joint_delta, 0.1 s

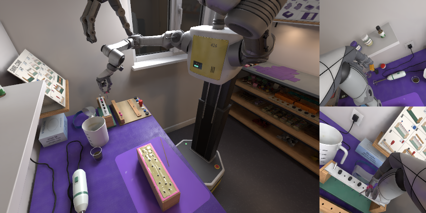R joints 28 80 -26 109 -126 66 -129, 581 -425 200, 3 0 -100, 97 -25 3, 0, tips 17 40 134, 17 63 135, 7 48 70, -11 45 62. L joints 110 38 -62 88 78 -98 72, 675 -6 606, 0 0 -100, -100 0 0, 104, tips 9 10 133, 25 -112 135, 6 -113 135, -11 -113 131. Torso joints 882. Base. Camera 893 461 687, -54 -61 -58, -74 67 -1

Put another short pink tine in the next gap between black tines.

R509484504465501499473500t501508498i501493498m500500500r500500499 L500501501503501499502500 B500500500
